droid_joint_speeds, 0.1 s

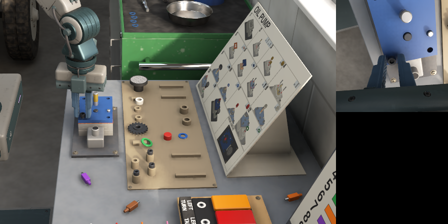R joints 13 8 -22 122 4 52 -118, 379 -209 68, 0 0 -100, 99 -15 0, 17. Torso joints 421. Base. Camera 431 -1311 766, 12 84 -53, 99 -11 5

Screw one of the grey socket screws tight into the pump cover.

[0.19, -0.01, 0.21, -0.01, -0.05, 0.01, -2.01, 0.85, 0.000, 0.000, 0.000, 0.00]
